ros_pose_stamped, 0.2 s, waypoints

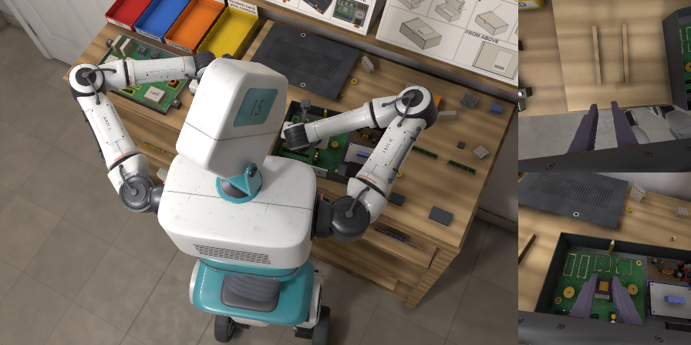R 423 -117 69, 54 -10 -84, -18 -98 0, 29. L 421 170 107, -1 0 -100, -25 -97 0, 26. Base. Camera -377 -226 1448, 42 17 -89, 17 -98 -10
right_pose: {position: {x: 0.4226, y: -0.1168, z: 0.0694}, orientation: {x: 0.954, y: -0.086, z: 0.285, w: 0.027}}
right_gripper: {position: 0.0286}
left_pose: {position: {x: 0.4209, y: 0.1696, z: 0.1073}, orientation: {x: 0.992, y: -0.127, z: -0.003, w: 0.000}}
left_gripper: {position: 0.0258}
base: {forward: 0.0000, left: 0.0000, turn_left: 0.000}

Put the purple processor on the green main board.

right_pose: {position: {x: 0.4199, y: -0.1147, z: 0.0610}, orientation: {x: 0.956, y: -0.080, z: 0.283, w: 0.022}}
right_gripper: {position: 0.0000}
left_pose: {position: {x: 0.4211, y: 0.1686, z: 0.1072}, orientation: {x: 0.992, y: -0.129, z: -0.003, w: -0.002}}
base: {forward: -0.0004, left: -0.0001, turn_left: 0.000}
